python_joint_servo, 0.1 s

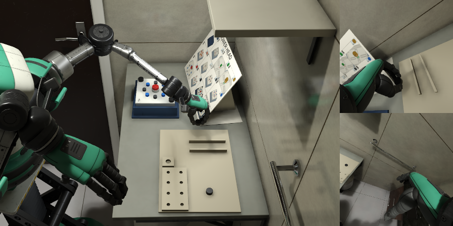R joints 129 50 -61 85 -95 115 -146, 439 -272 547, 0 0 -100, 100 0 0, 96, tips 15 -12 123, 21 106 124, 4 106 125, -13 107 122, -28 104 102. L joints 114 65 -122 95 59 -55 70, 583 398 96, 3 1 -100, -89 -45 -3, 17, tips 15 -29 124, 24 -60 126, 6 -61 125, -10 -43 56, -22 -42 51. Torso joints 268. Base. Camera 665 -671 1154, -13 71 -69, 98 19 1
right.servo_j([2.244, 0.868, -1.068, 1.486, -1.659, 2.011, -2.556])
right.gripper.move(0.096)
right.move_thumb(0.015, -0.012, 0.123)
right.move_index(0.021, 0.106, 0.124)
right.move_middle(0.004, 0.106, 0.125)
right.move_ring(-0.013, 0.107, 0.122)
right.move_little(-0.028, 0.104, 0.102)
left.servo_j([1.982, 1.139, -2.133, 1.651, 1.021, -0.952, 1.230])
left.gripper.move(0.017)
left.move_thumb(0.015, -0.029, 0.124)
left.move_index(0.024, -0.060, 0.126)
left.move_middle(0.006, -0.061, 0.125)
left.move_ring(-0.010, -0.043, 0.056)
left.move_little(-0.022, -0.042, 0.051)
torso.move(0.268)
base.move(0.000, 0.000, 0.000)

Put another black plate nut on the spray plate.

right.servo_j([2.245, 0.868, -1.068, 1.485, -1.660, 2.012, -2.557])
left.servo_j([1.993, 1.269, -2.101, 1.700, 0.991, -1.023, 1.217])
left.gripper.move(0.002)
left.move_thumb(0.017, -0.044, 0.120)
left.move_index(0.022, -0.051, 0.123)
left.move_middle(0.006, -0.054, 0.122)
left.move_ring(-0.010, -0.042, 0.056)
left.move_little(-0.021, -0.042, 0.051)
